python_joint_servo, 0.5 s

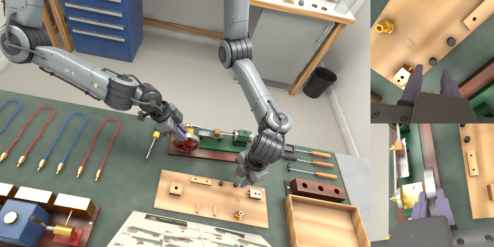R joints 29 16 -72 90 -40 -34 37, 342 133 120, 10 59 -80, 99 -16 0, 16. L joints 15 8 12 69 -47 -83 -36, 492 329 69, 0 0 -100, -94 -35 0, 32. Torso joints 753. Base. Camera 777 13 768, -59 16 -79, 10 99 13
right.servo_j([0.506, 0.272, -1.255, 1.564, -0.692, -0.594, 0.649])
right.gripper.move(0.016)
left.servo_j([0.263, 0.144, 0.211, 1.204, -0.819, -1.455, -0.637])
left.gripper.move(0.032)
torso.move(0.753)
base.move(0.000, 0.000, 0.000)

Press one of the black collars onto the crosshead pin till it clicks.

right.servo_j([0.503, 0.271, -1.256, 1.562, -0.682, -0.589, 0.644])
right.gripper.move(0.006)
left.servo_j([0.256, 0.161, 0.179, 1.185, -0.796, -1.417, -0.635])
